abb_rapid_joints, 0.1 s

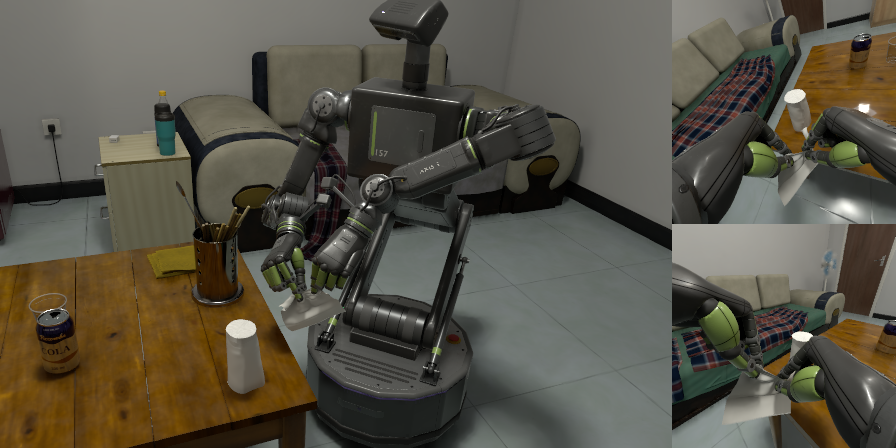R joints 19 17 -27 113 10 -57 62, 542 -59 695, 36 59 -72, 93 -27 25, 0, tips 12 39 125, 17 51 125, 6 43 71, -10 41 63, -22 39 57. L joints 109 18 -123 97 61 -39 100, 540 -20 725, -2 -29 -96, -99 11 -1, 0, tips 14 -40 125, 16 -52 126, 7 -45 64, -11 -42 57, -22 -41 52. Torso joints 195. Camera 1427 360 1323, -84 -33 -43, -39 92 5
T_ROB_R: MoveAbsJ [18.7,17.2,-26.6,113.0,10.1,-57.2,61.9], vmax, fine, tool0;
T_ROB_R: g_MoveTo 0.0;
T_ROB_R: Set_thumb [12.3,39.3,125.1];
T_ROB_R: Set_index [16.7,50.7,125.4];
T_ROB_R: Set_middle [6.5,43.3,71.0];
T_ROB_R: Set_ring [-9.7,40.6,63.4];
T_ROB_R: Set_little [-21.7,39.2,57.1];
T_ROB_L: MoveAbsJ [108.6,17.9,-123.2,97.3,61.2,-38.6,99.7], vmax, fine, tool0;
T_ROB_L: g_MoveTo 0.0;
T_ROB_L: Set_thumb [13.5,-39.8,125.1];
T_ROB_L: Set_index [16.4,-52.4,125.9];
T_ROB_L: Set_middle [6.7,-44.8,64.4];
T_ROB_L: Set_ring [-10.5,-41.9,57.3];
T_ROB_L: Set_little [-21.9,-41.5,52.2];
Set_torso [194.6];

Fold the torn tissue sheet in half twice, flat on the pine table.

T_ROB_R: MoveAbsJ [19.3,18.5,-26.7,112.6,12.2,-57.4,60.8], vmax, fine, tool0;
T_ROB_R: Set_thumb [15.5,44.9,123.7];
T_ROB_R: Set_index [16.7,48.8,124.7];
T_ROB_R: Set_middle [6.5,43.4,70.9];
T_ROB_R: Set_ring [-9.7,40.6,63.6];
T_ROB_R: Set_little [-21.5,39.2,57.1];
T_ROB_L: g_MoveTo 0.5;
T_ROB_L: Set_thumb [15.2,-51.3,122.0];
T_ROB_L: Set_index [17.8,-43.7,123.1];
T_ROB_L: Set_middle [6.7,-44.5,65.0];
T_ROB_L: Set_ring [-10.5,-41.8,57.4];
T_ROB_L: Set_little [-21.3,-40.6,52.9];
